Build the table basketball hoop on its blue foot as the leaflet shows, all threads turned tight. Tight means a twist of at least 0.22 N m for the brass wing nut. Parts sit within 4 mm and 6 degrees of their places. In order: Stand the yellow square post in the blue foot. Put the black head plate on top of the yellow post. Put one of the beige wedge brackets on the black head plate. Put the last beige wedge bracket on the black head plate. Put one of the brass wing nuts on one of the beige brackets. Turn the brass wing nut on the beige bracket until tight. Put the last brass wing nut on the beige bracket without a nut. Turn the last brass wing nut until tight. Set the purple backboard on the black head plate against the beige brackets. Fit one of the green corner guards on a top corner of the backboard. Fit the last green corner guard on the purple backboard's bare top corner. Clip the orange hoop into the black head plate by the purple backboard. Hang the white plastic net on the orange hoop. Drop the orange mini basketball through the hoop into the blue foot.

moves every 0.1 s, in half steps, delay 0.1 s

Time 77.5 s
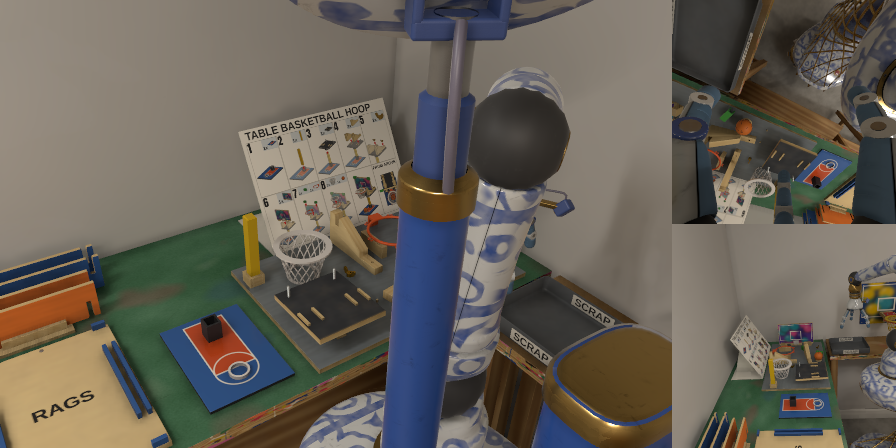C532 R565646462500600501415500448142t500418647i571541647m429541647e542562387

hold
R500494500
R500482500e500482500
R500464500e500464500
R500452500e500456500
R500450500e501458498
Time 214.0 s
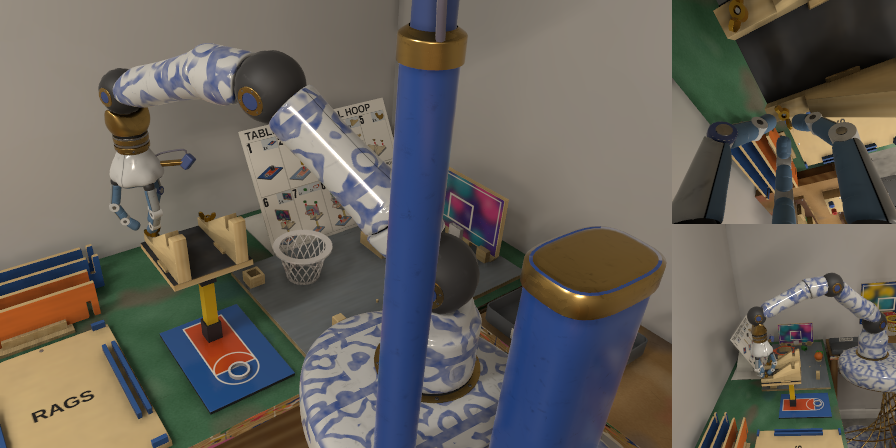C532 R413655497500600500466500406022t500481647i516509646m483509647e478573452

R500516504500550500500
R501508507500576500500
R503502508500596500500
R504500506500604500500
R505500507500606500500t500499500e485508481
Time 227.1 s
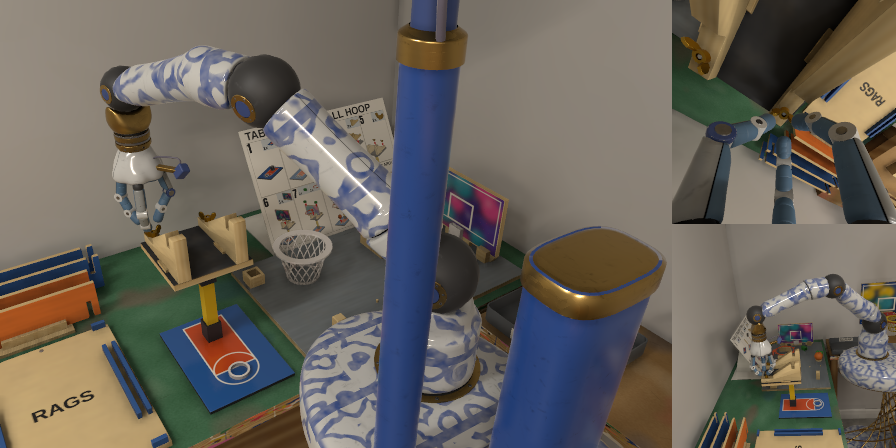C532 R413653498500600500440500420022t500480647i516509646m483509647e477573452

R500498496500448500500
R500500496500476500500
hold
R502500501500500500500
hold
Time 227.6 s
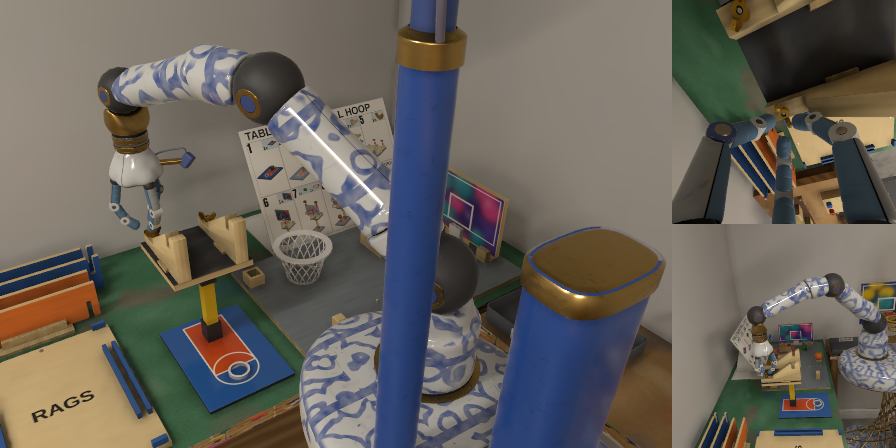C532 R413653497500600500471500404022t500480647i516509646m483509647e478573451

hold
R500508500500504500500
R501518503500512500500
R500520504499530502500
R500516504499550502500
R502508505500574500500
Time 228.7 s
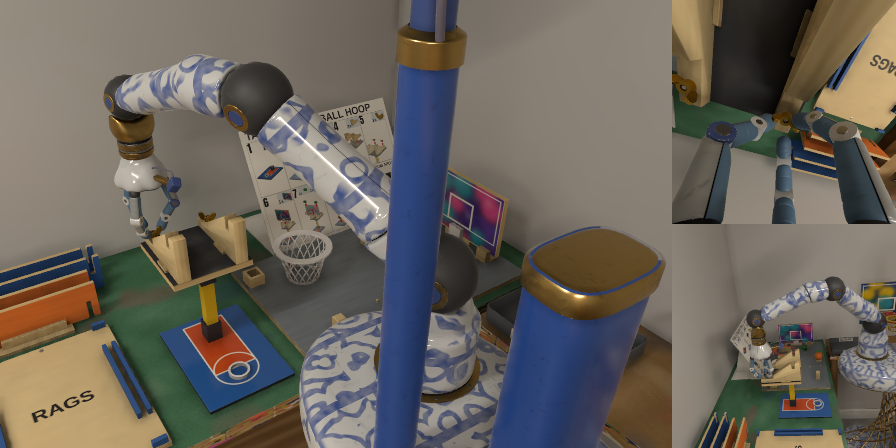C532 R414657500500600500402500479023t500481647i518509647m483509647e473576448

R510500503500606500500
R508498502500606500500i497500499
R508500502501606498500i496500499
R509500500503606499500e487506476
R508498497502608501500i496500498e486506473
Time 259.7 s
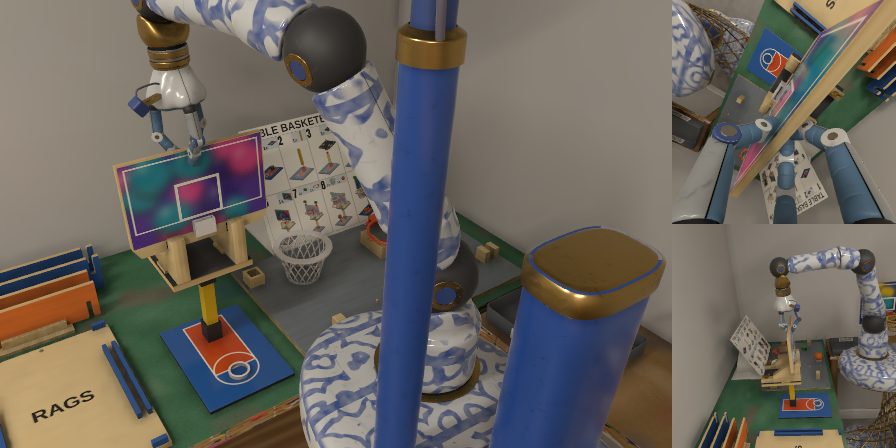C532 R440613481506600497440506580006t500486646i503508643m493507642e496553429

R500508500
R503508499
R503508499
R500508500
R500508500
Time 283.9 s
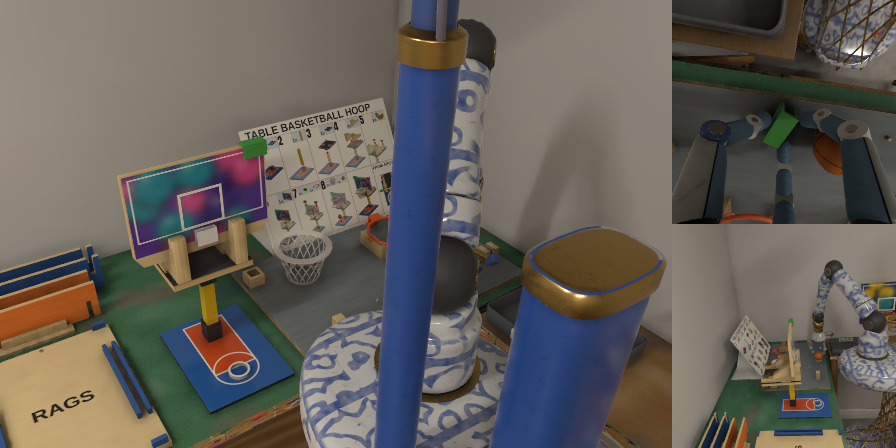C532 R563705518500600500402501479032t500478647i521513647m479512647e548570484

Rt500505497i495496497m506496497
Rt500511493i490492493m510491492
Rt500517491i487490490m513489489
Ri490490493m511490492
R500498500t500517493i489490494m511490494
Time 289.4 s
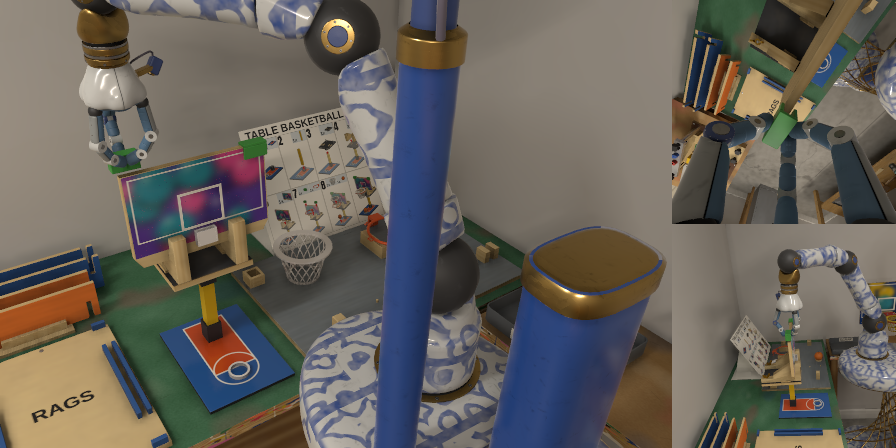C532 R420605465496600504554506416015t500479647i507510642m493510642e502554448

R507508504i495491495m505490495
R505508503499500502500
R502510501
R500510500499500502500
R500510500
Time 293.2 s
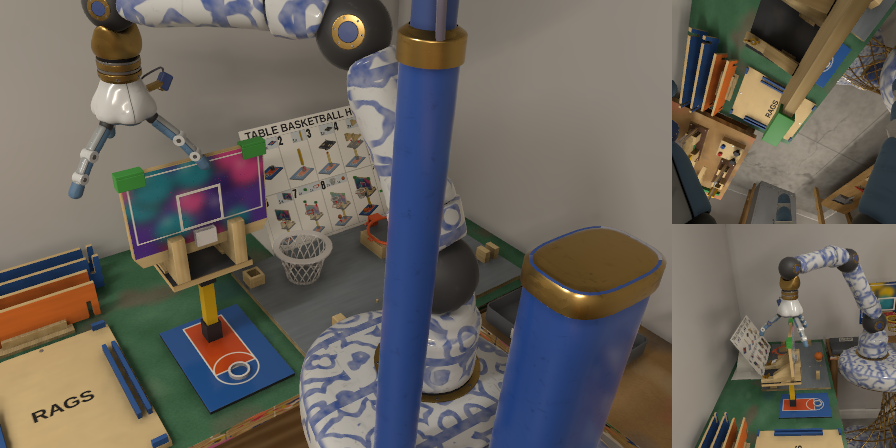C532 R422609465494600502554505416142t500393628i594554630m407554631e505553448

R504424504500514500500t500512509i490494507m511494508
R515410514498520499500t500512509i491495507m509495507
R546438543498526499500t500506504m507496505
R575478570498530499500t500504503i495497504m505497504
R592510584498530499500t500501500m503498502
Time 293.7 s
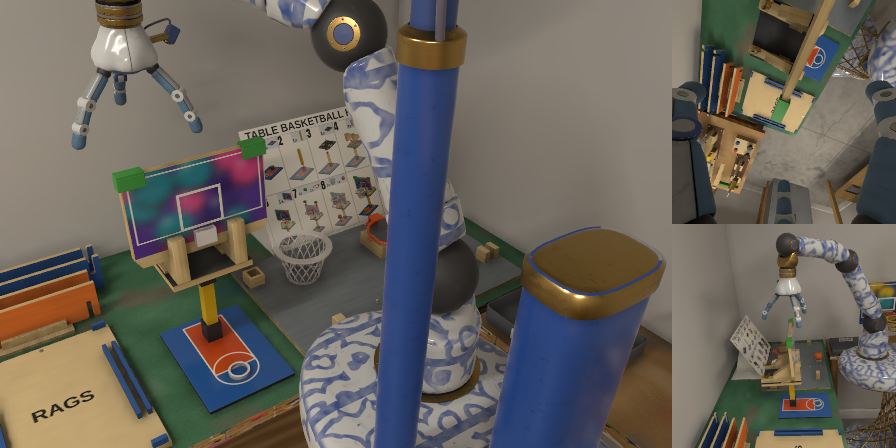C532 R428592472494600502539504408142t500409641i581546640m420546641e509551448

R593528582499526497500t500506502i490495504m509495504
R590536580499524497500t500500499i498499501m502499501
R591538583498524499500t500504502i492495504m508496504
R592536581498522499500t500511505i486492506m514492506
R592536581499522497500t500499500i503501499m497502498
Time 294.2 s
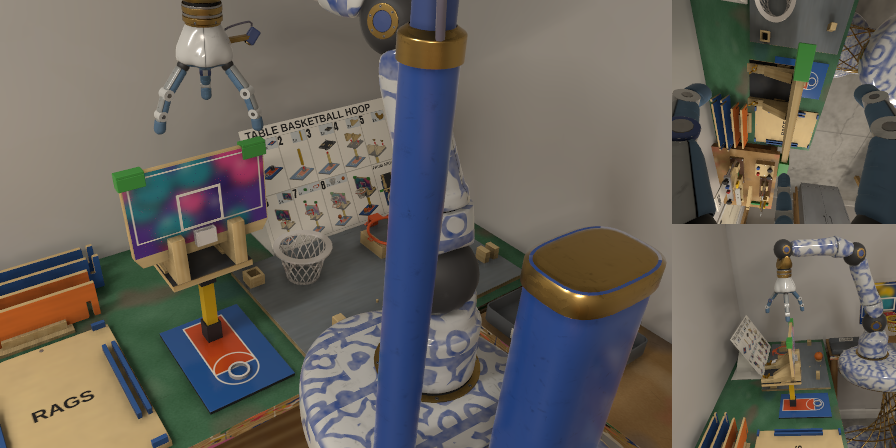C532 R453600494495600501516502401142t500413643i573542645m428542645e522547445

R590536580499524497500t500498500i505503498m494503498
R591536583499524497500t500493497i510506495m489506495
R591536583501524498500
R590538580501524498500
R590538580500524500500
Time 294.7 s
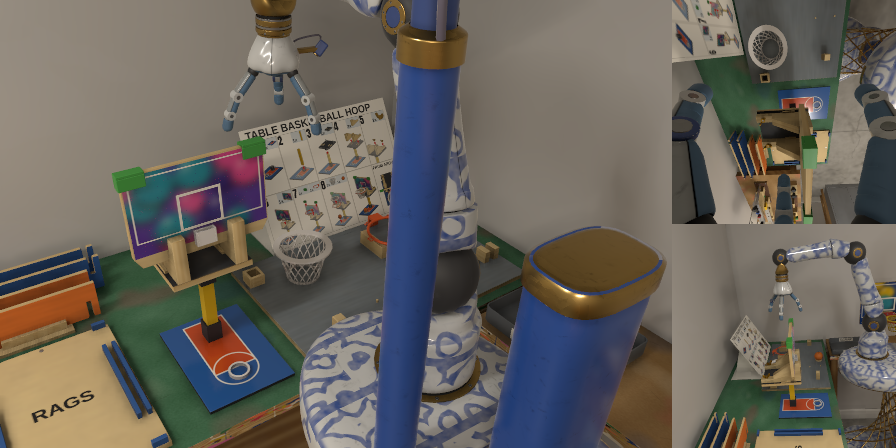C532 R477610516496600501494501400142t500412643i577544643m423544643e527548450

R589536582498524499500
R589536582499524497500
R589538582501524498500
R590538580501524498500
R590538580501524498500
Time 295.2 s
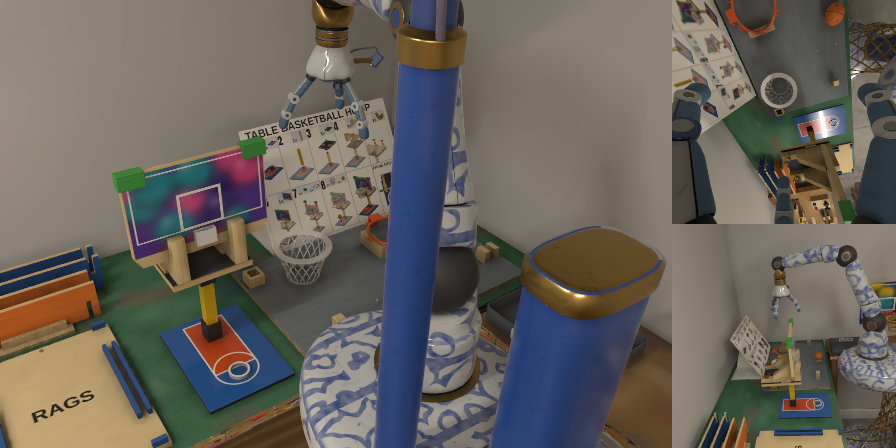C532 R502620538497600500471499404142t500411642i577545642m423545643e531553464

R589538582501522498500
R589538582501522498500
R588542579501524498500
R584550577501526498500
R570572566501528498500
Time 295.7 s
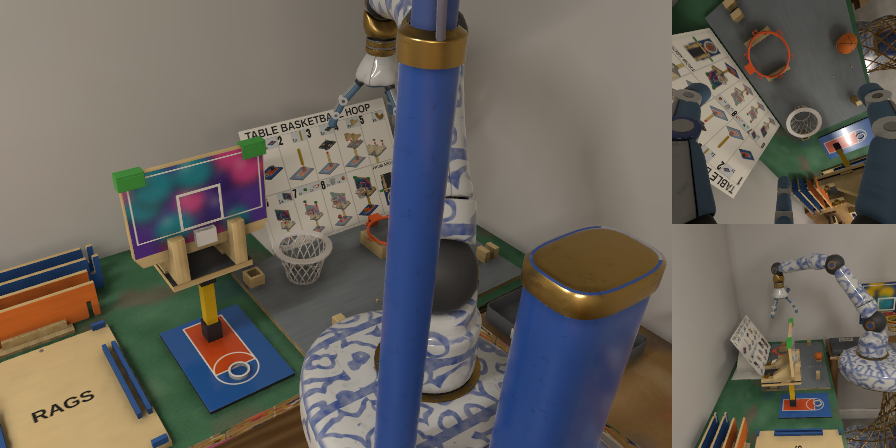C532 R526631560498600500451499413142t500411642i577545642m423545643e537566482

R554594549501528498500
R531612529501526498500
R512622512501526498500
R501626503501524498500
R496626498503522499500
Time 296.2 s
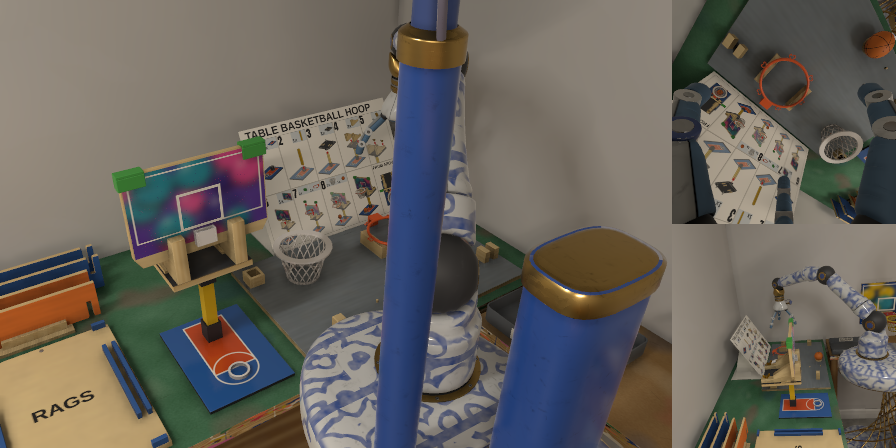C532 R536659570499600499431498428142t500411642i577545642m423545643e539578493

R496622498503522499500
R498614499501522498500
R498594499501518498500
R498568499501514498500
R500534500
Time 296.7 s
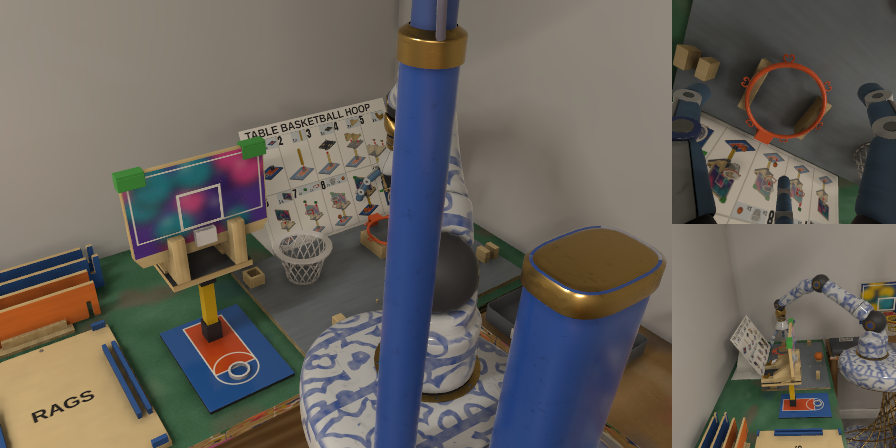C532 R536689570500600499418499442142t500411642i577545642m423545643e538589499

R500510500
hold
hold
hold
hold
R502514496
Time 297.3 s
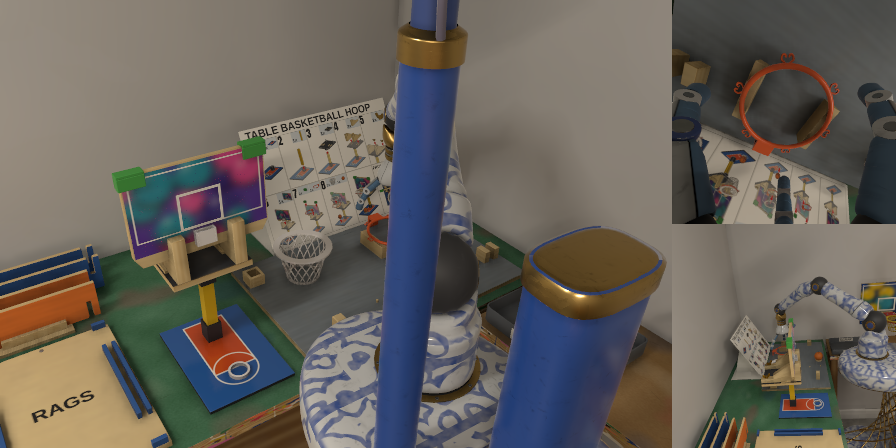C532 R536692570500600500417500444142t500411642i577545642m423545643e538589499

R504528493502502501500
R504536493
R502536496
R500532500
R500524500
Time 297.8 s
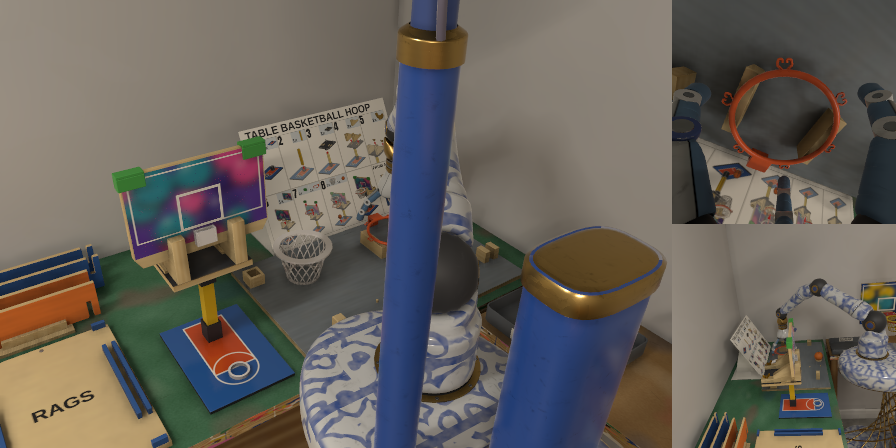C532 R536700569500600500417500444142t500411642i577545642m423545643e538593501

R498512499
hold
R500500500
Rt500503502i499499501m503498502
Rt500509504i494497504m508496504
Rt500512504i491495505m511494504
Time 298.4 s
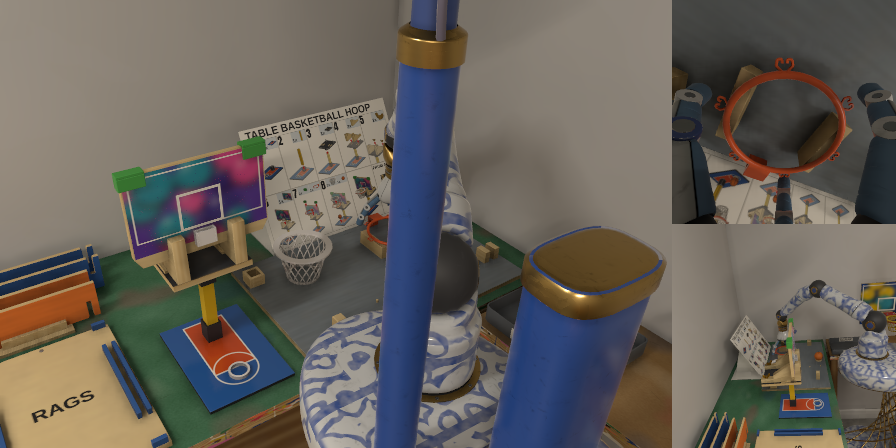C532 R536702569500600500417500444142t500415644i576544643m425543644e538594502

Ri490495503m510494502
Rt500501500i494496501m502499501
Rt500497499i497498502m507496503
Rt500502501i492495504m514492505
Rt500508503i487493506m519489506
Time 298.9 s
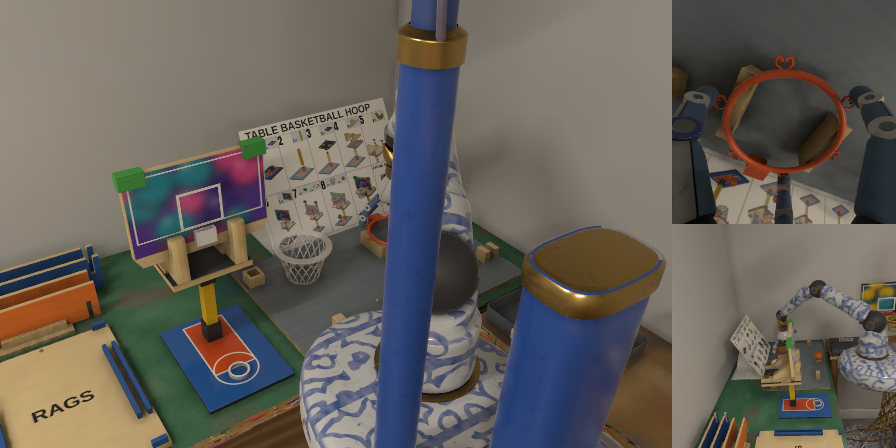C532 R536702569500600500417500444142t500417645i572541645m431539646e538594502

Rm515492505
Rt500510503
R500498500m513492504
R500490500
R500480500i487493504
R500470500
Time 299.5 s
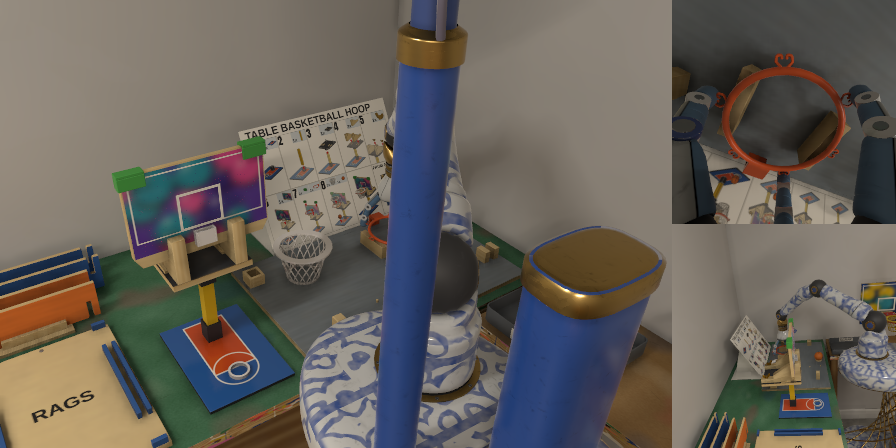C532 R536700569500600500417500444142t500418645i572540646m432539647e538592501

R500466500
R500470500
R500476500
R501486498
hold
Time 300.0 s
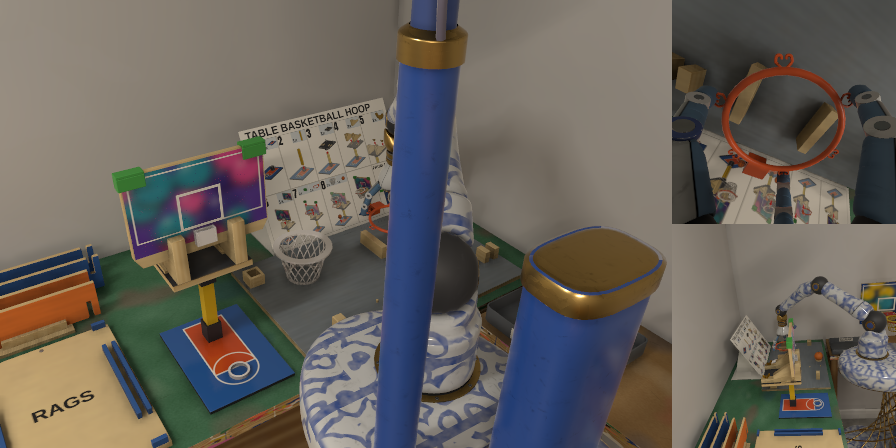C532 R536693569500600500417500444142t500418645i571540646m432538647e538588499

hold
hold
R500474500i488492505m513492504
R500444500
R499416497
R499400493498500499500t501510504i488493504e491452469
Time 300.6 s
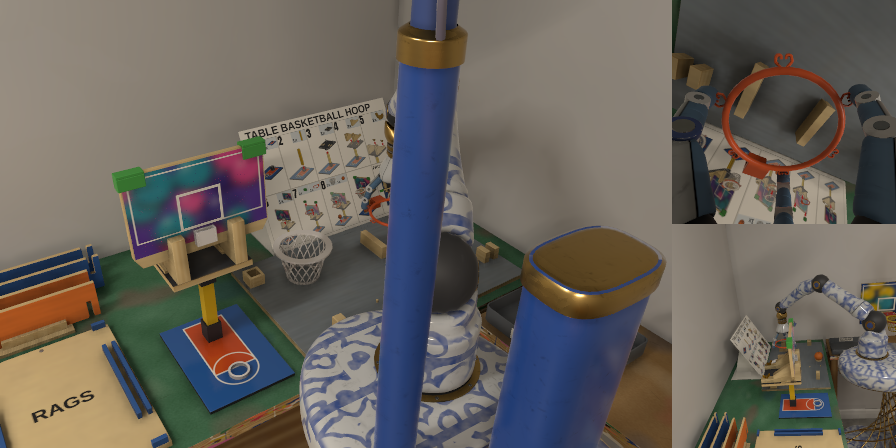C532 R536685569500600501417500444142t500418645i572539646m432538647e538583496

R498396472
R498402450
R499422421
R498446401t501511503m512491504
R496464391
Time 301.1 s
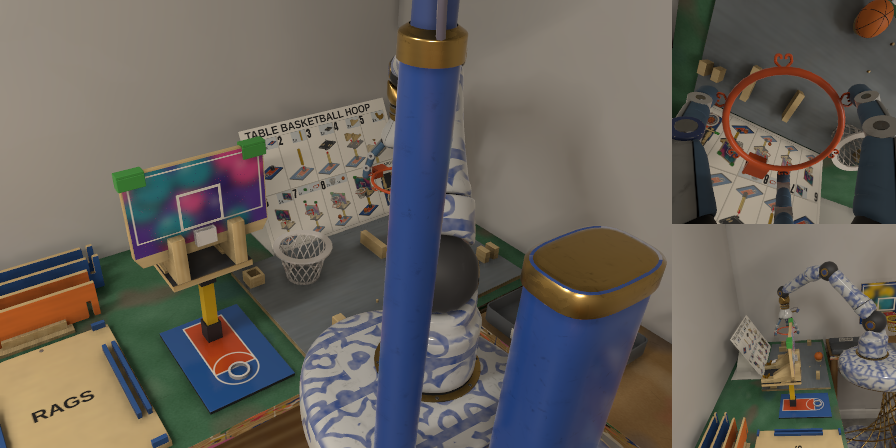C532 R536661555500600501417500444142t500417646i572539646m432538647e537563479

R496472386
R497474385496500500500
R497476385
R496476386t501511503i489492504
R492476386
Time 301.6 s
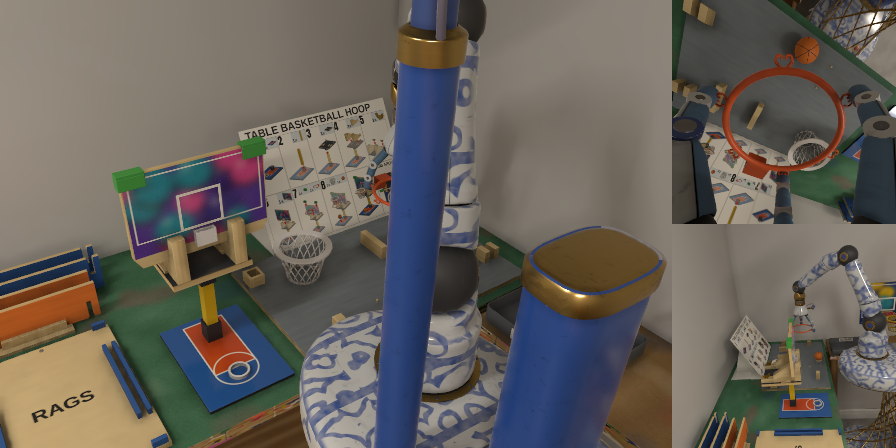C532 R535654525500600500417500444142t500418646i572540646m431538647e536548453

R484474387
R475474389
R461472394
R449472401
R432472413496500500500
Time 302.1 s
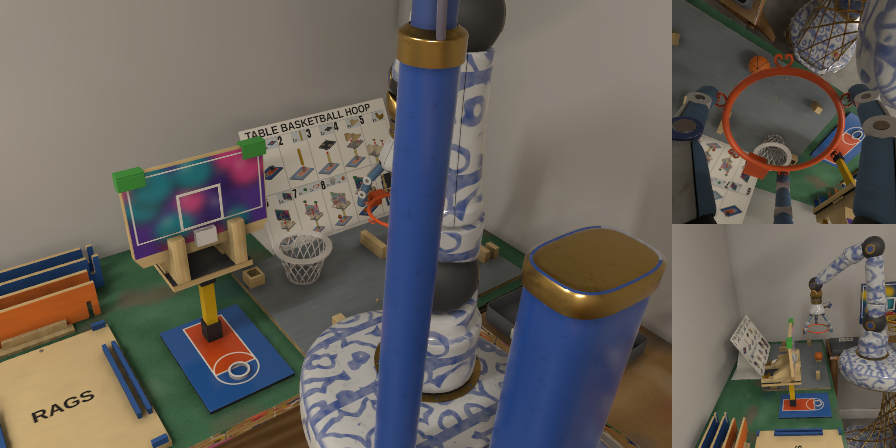C532 R528646496500600500417500444142t500418646i572539646m431538647e534543423

R419472424
R409472437
R399472448t501512504i490492504m512492504
R393474458
R391476464
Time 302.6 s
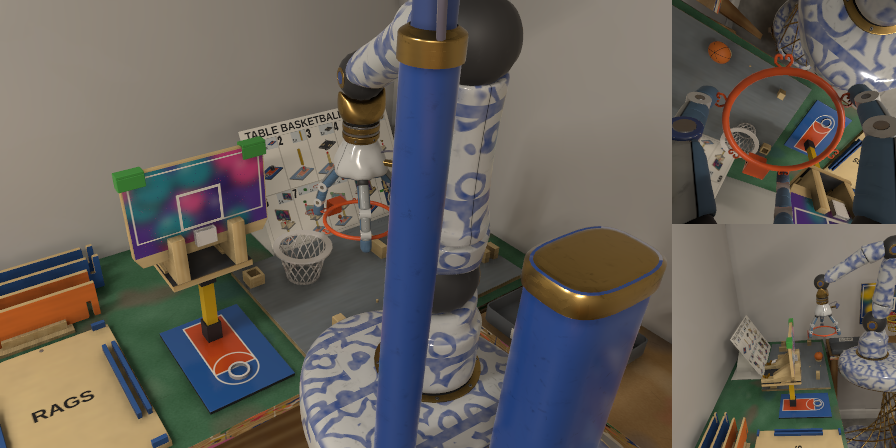C532 R505639478501600499417500444142t500418646i572539646m431538647e535545411

R390476466
R387476466
R387476466t501512503m511491503
R389478467t501512503
R391484468t501512503
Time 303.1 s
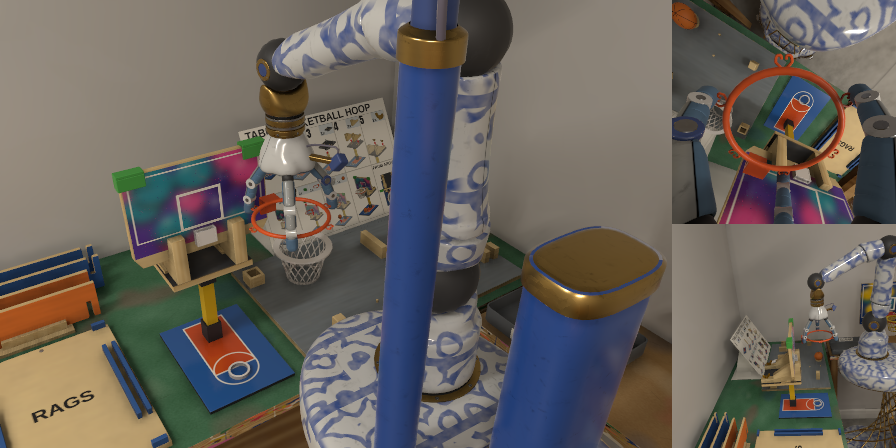C532 R476632468501600498417500444142t500418646i572539646m431538647e532544420

R397492469t501511504
R422510477t501511504
R450524484t501512504
R475520492t501512504m510492504
R492508498t501512504
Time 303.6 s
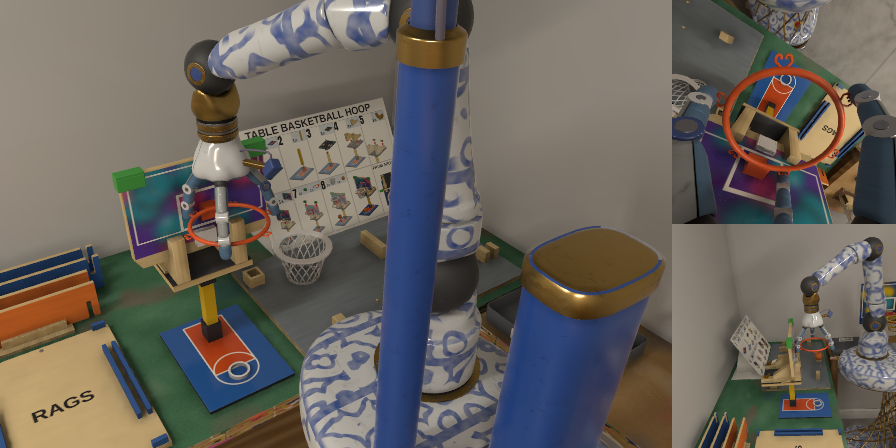C532 R456634462501600498417500444142t500418646i572539646m431538647e525545433

R500500500499500502500t501512504
R500500500t501512503
hold
R498504499
R499506497501500498500t501511503
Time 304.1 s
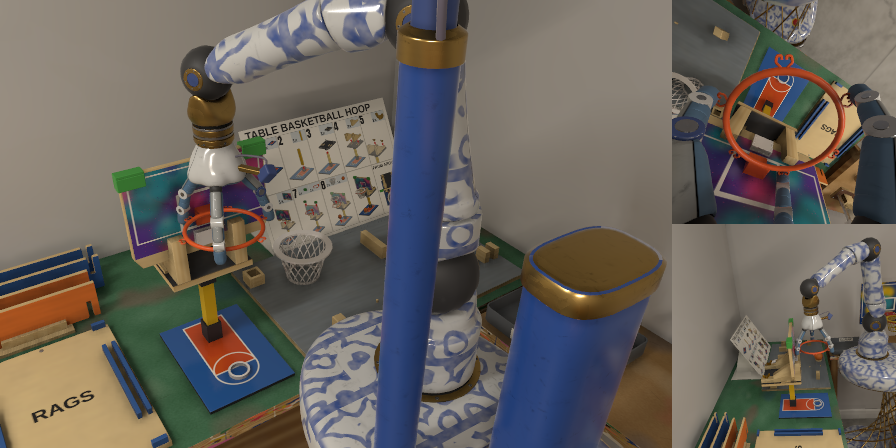C532 R455635462500600497417499444142t500418646i572539646m431538647e525545433

R499508497
R498508499499500497500
R498510499t501512503
R500510500
R500510500t501511503
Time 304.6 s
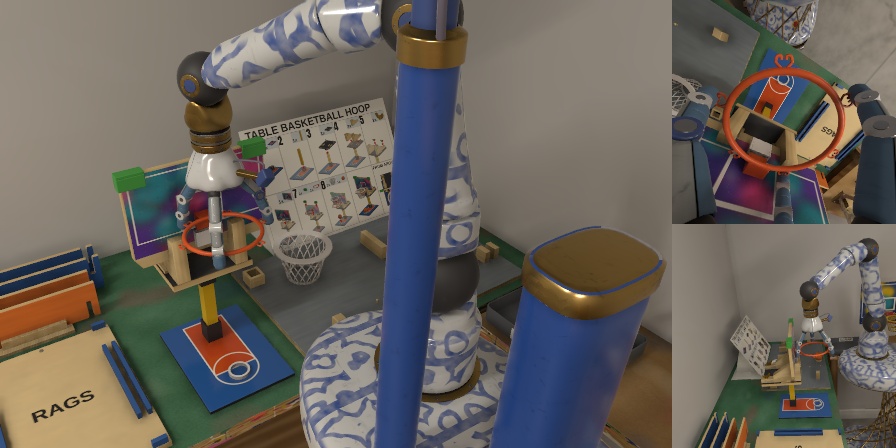C532 R455637461502600497417500444142t500418646i572539646m431538647e524545435

R500508500
R500510500
R500510500
R500508500
R500508500
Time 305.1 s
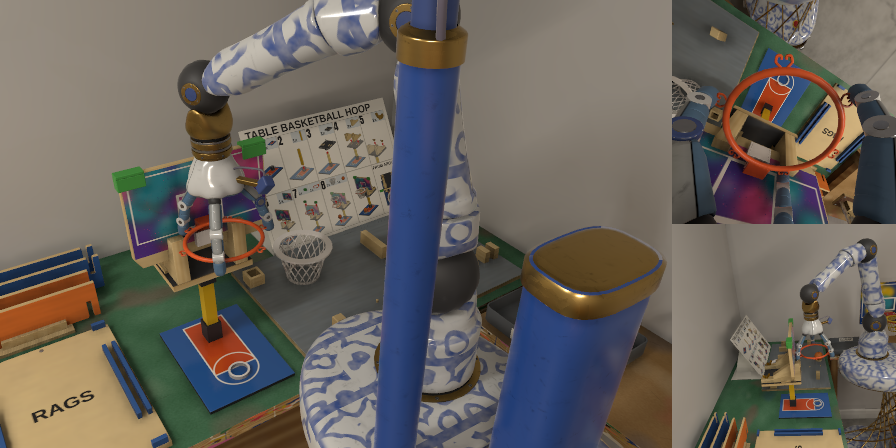C532 R455640461502600497417500444142t500418646i572539646m431538647e523545436

hold
hold
hold
Rt501506502i495497502m505496502
Rt500501500i500500501m500500501
Rt500499500i501500500m499500500
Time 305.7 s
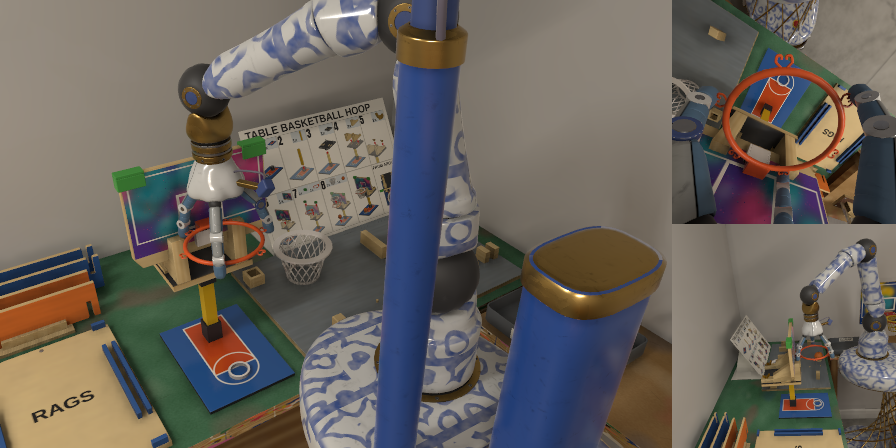C532 R455641461502600497417500444142t500418645i573540646m430539647e523545436

Rt500498500i501500500m499500500
Rt500498500i501500499m499501500
Rt500498499i502501498m498501499
Rt500496498i503503498m496503497
Rt500497498i502503498m497503497
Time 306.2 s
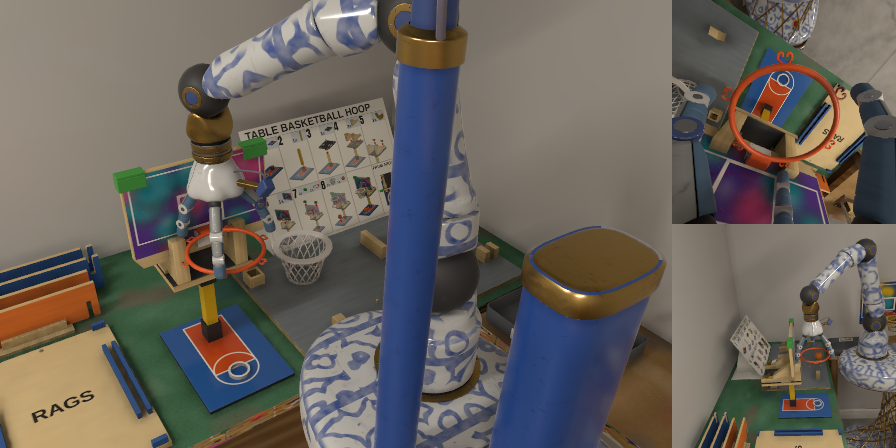C532 R455641461502600497417500444142t500414644i575541644m427540646e523545436

Rt500499499
Ri500501500
hold
Ri499500500m499501500
Rt500500501
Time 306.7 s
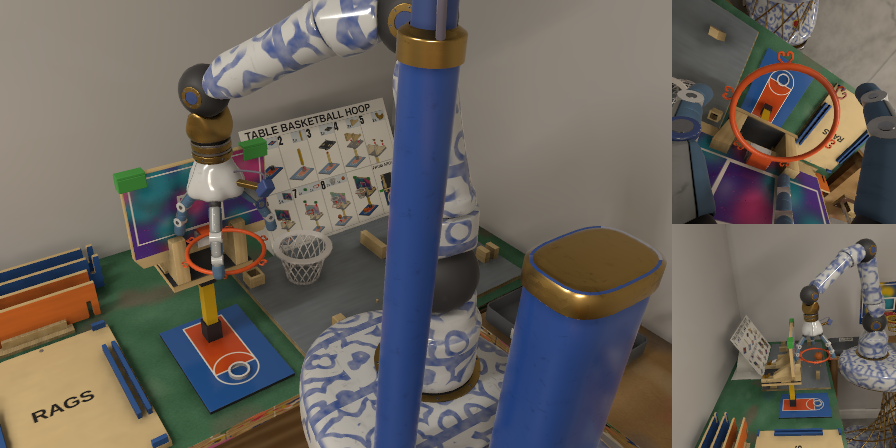C532 R455641461502600497417500444142t500413643i576543644m425543644e523545437

hold
hold
hold
hold
hold
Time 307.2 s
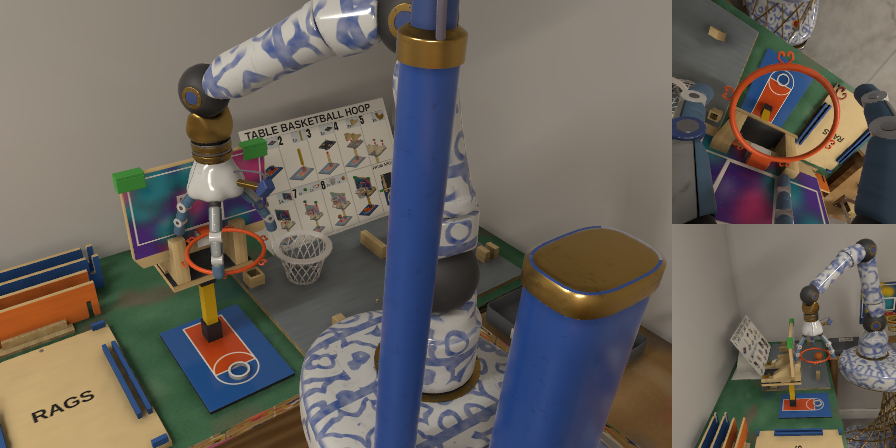C532 R455641461502600497417500444142t500413644i575543644m424543644e523545437

hold
hold
hold
hold
hold
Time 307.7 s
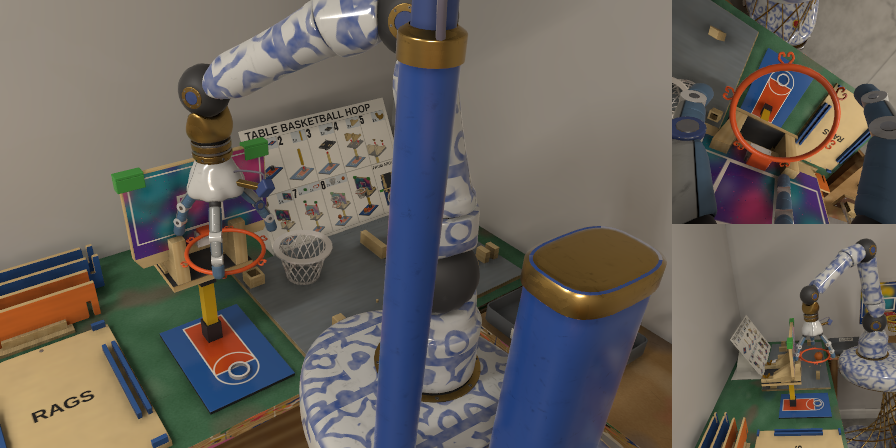C532 R455641461502600497417500444142t500413644i575543644m424543644e523545437

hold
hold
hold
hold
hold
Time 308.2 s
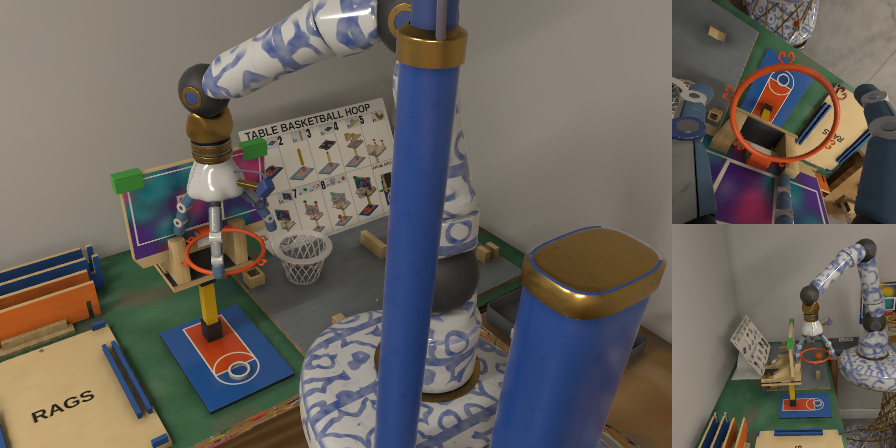C532 R455641461502600497417500444142t500413644i575543644m424543644e523545437

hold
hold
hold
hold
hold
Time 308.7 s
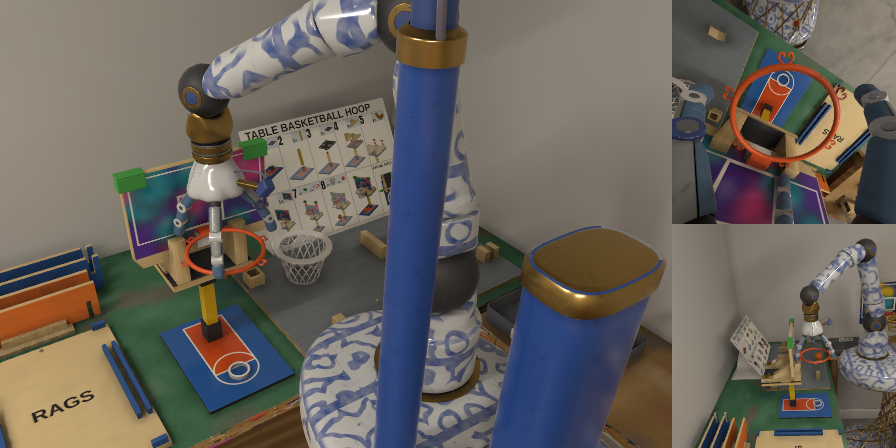C532 R455641461502600497417500444142t500413644i575543644m424543644e523545437

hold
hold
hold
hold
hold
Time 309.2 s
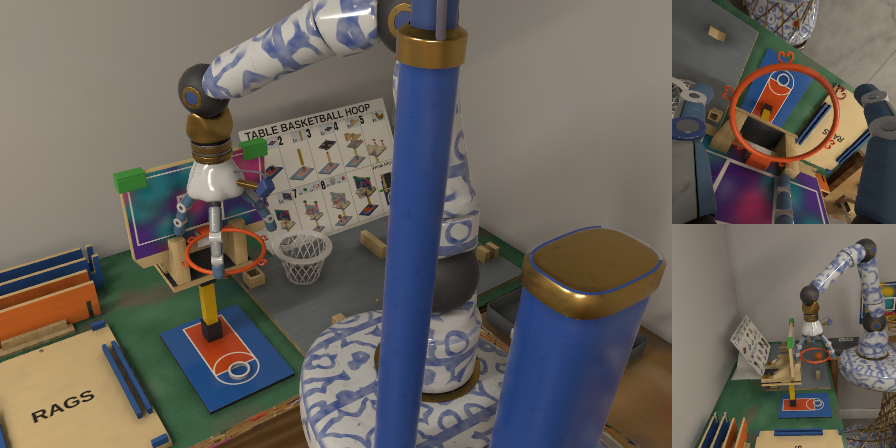C532 R455641461502600497417500444142t500413644i575543644m424543644e523545437

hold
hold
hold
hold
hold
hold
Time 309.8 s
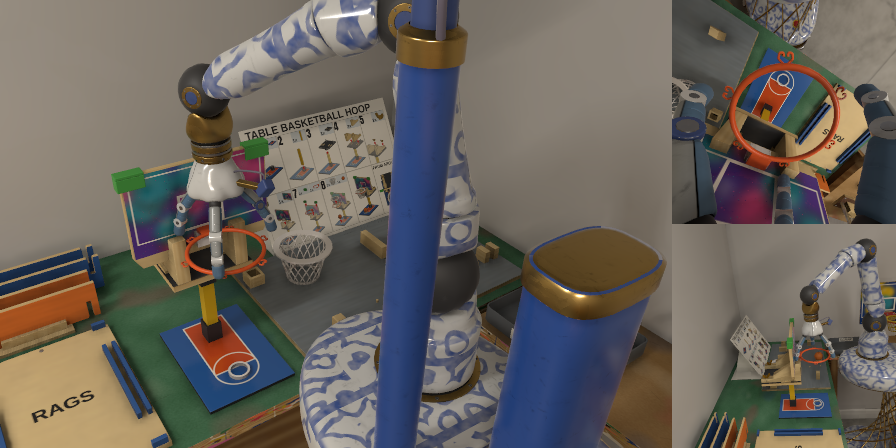C532 R455641461502600497417500444142t500413644i575543644m424543644e523545437

R500488500
R500474500t500504502i500500501m503499502
R502460501500498500500t500506503i498499502m505497503
R507456504i497498502
R542472514500494500500t500502500i499499500m501499500
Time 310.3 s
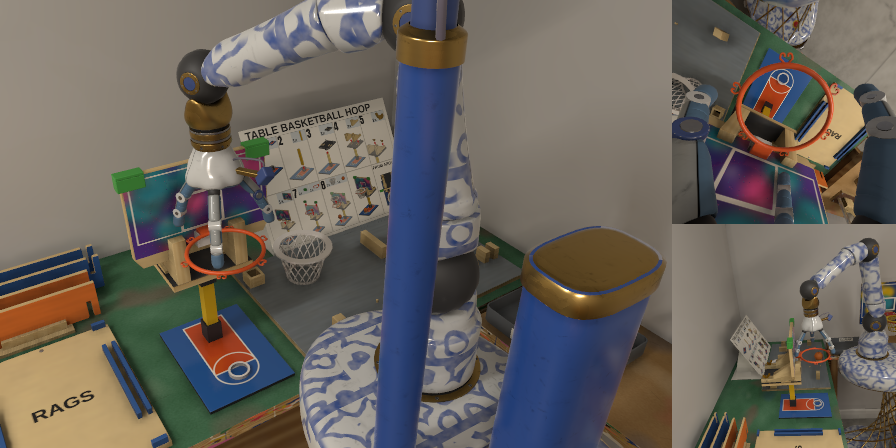C532 R455633461502600497418500443142t500418647i574542645m428541646e525545433

R581492527500490500500t500502500i494497502m505497502
R605508532500490500500t500499500i499499501m501500500
R612516535500490500500t500502501i497499502m504498502
R615520539500488500500t500501500i499500501m499501500e518504442
R615522543501486498500t500501500
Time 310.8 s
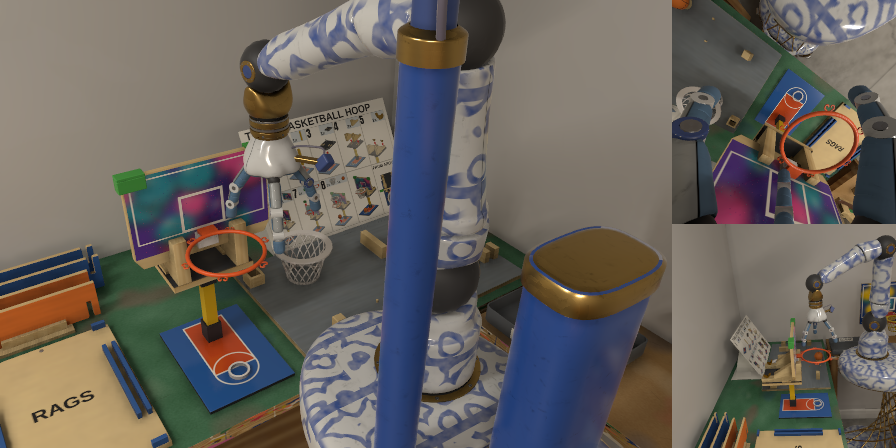C532 R482635470500600498423499436142t500420647i570541647m431540647e533544416

R609524554501486498500
R595528569501486498500t500499500
R569530590501484498500
R540532604503484499500
R506532614503484499500
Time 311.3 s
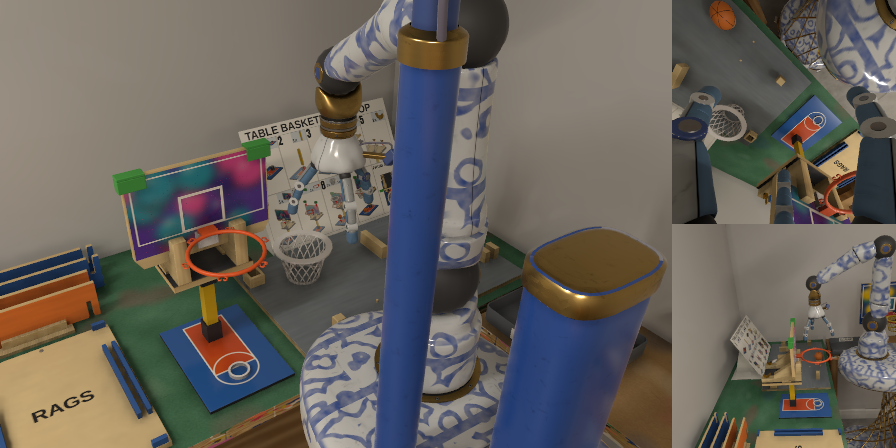C532 R503642491500600498433499426142t500419647i570541647m430541647e533544426

R478528616503486499500
R457526615503486499500
R445526611503488499500
R442530608503488499500
R442540603504488502500
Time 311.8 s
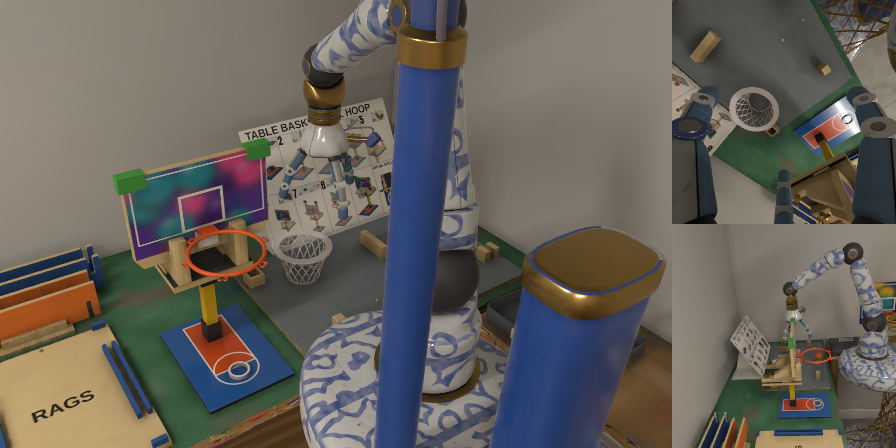C532 R492649521501600498443499418142t500419647i570541647m430541647e527551458

R451566585504486502500
R464592565504486502500
R477606538504486502500
R488610516504488502500
R496594504504490502500
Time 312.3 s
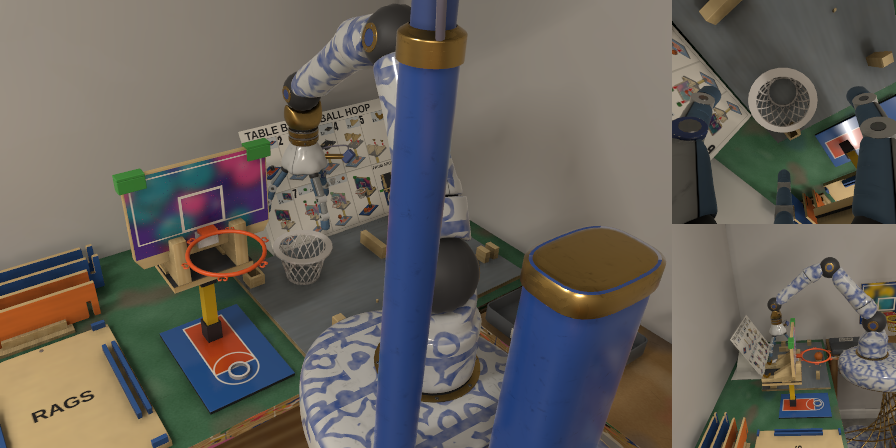C532 R484672536500600499453499412142t500419647i570541647m430541647e521565479

R498570499502494501500
R498536499
R498512499
hold
hold
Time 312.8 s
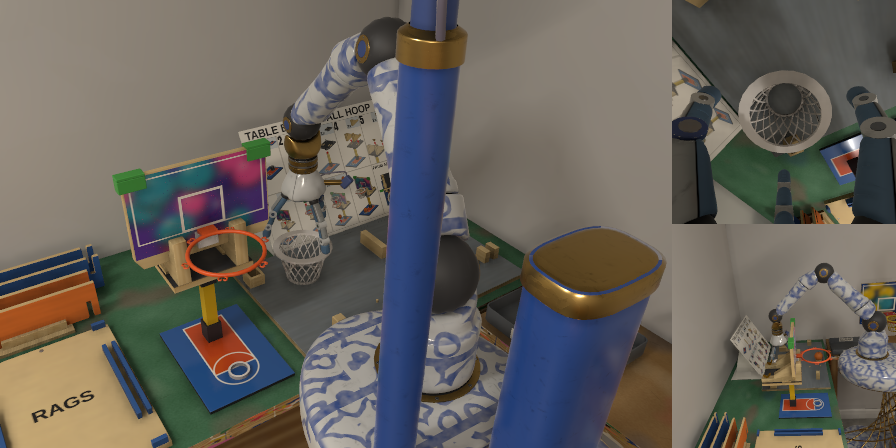C532 R484682536500600500456500410142t500419647i570541647m430541647e519569483

R500472500500516500500
R500442500500534500500
R501414498501552498500
R500396500501564498500
R499386502500570500500
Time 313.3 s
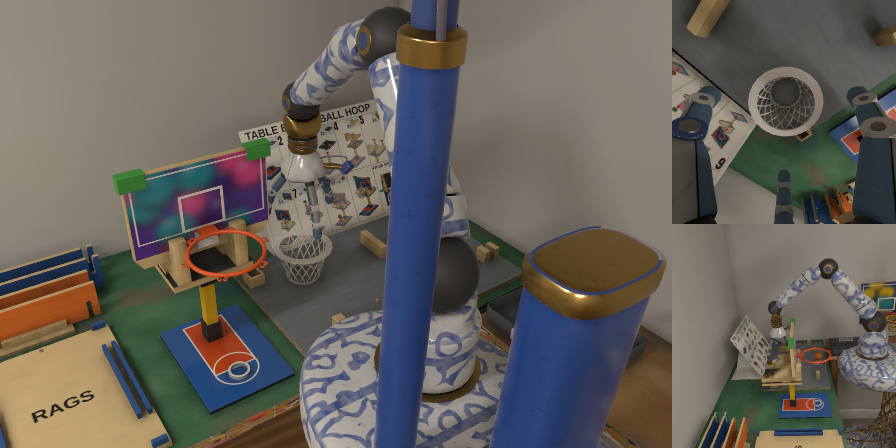C532 R484665536501600501427501432142t500419647i570541647m430541647e520562474

R500382500500572500500
R500384500498574499500
R497386496498574499500
R492392489499574497500
R486400475499574497500
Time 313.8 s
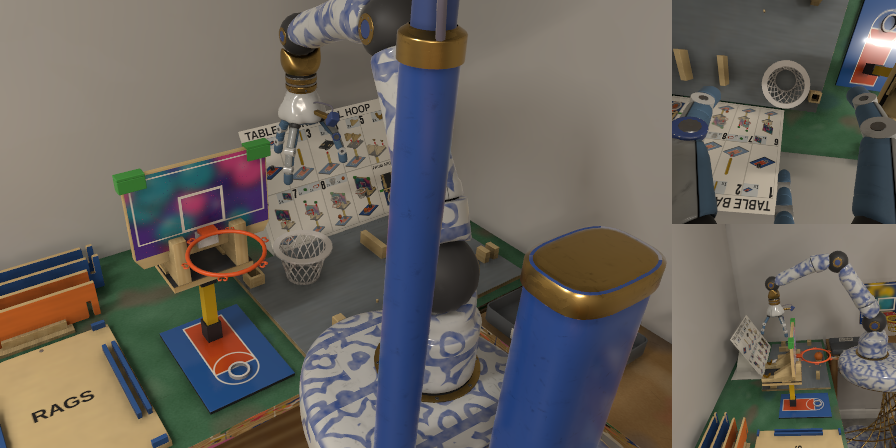C532 R483634534501600500400501493142t500419647i570541647m430541647e519555464

R472414457501572498500
R462426441500572500500
R455440424500574500500
R449448414498574499500
R445452408498574499500
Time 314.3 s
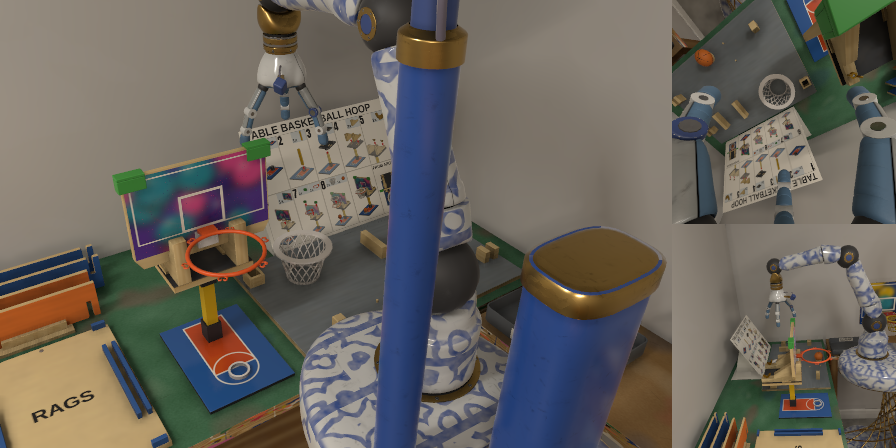C532 R473615517501600500419501558142t500419647i570541647m430541647e519550451

R443454407501572498500
R444456410501572498500
R445462413500574500500
R454482426498572499500
R466508443498564499500
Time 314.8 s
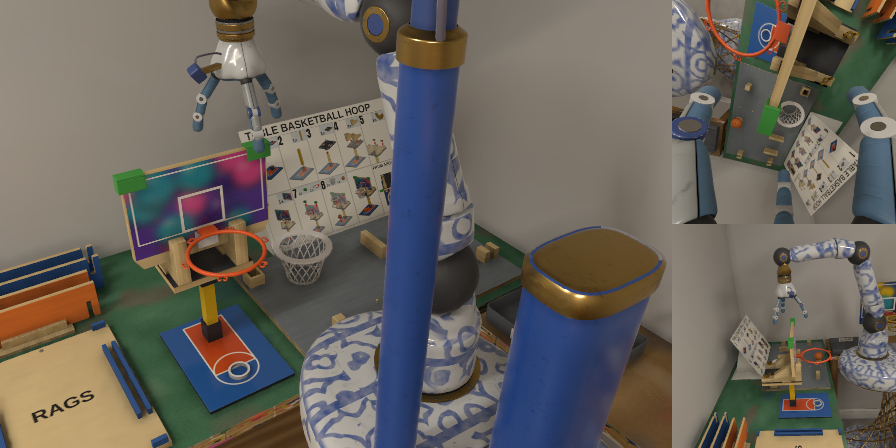C532 R459605494502600499473501596142t500419647i570541647m430541647e519547440

R482536469500544500500
R494550490499522502500
R500534500
hold
hold
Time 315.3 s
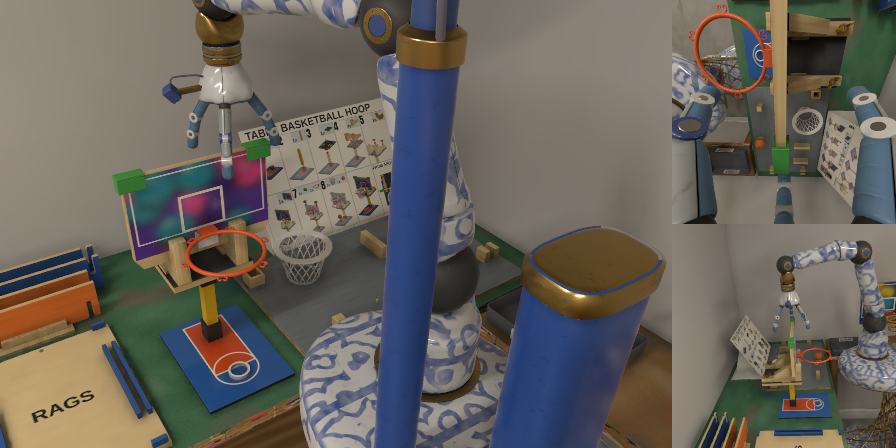C532 R457613490501600498494502600142t500419647i570541647m430541647e519547439

hold
R500500500
R497500496
R492500494
R490500493
R489500495502500501500
